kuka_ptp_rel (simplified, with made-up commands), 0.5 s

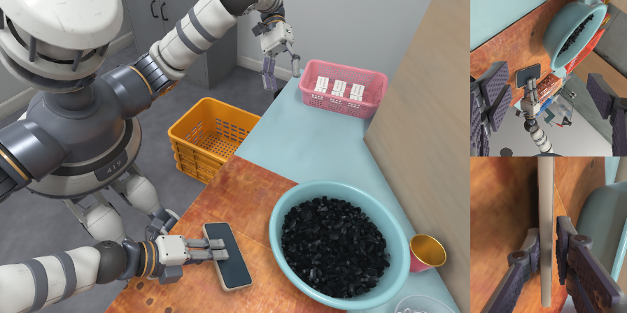R joints 149 30 35 132 -16 25 36, 419 -2 45, 44 70 -56, 29 48 83, 16. L joints 164 18 -84 105 70 -116 -28, 305 437 211, 61 -61 -51, 71 12 69, 80. Torso joints 362. Camera 599 -173 656, -39 52 -76, 80 60 0

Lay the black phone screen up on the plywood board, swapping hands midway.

R: PTP_REL {A1 9.95, A2 -11.53, A3 -3.60, A4 -3.75, A5 11.48, A6 -10.60, A7 3.37}
R: GRIP(45.6)
L: PTP_REL {A1 0.00, A2 0.05, A3 0.00, A4 -0.03, A5 -0.01, A6 0.00, A7 -0.01}
